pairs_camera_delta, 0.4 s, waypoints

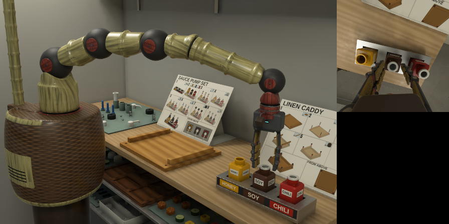R 326 170 1311, 0 96 28, 85 15 -51, 52. Base. Camera 664, 0 -96 -28

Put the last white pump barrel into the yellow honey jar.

position x=-3 y=-19 z=+0 | base forward=+0 left=+0 turn_left=+0.0
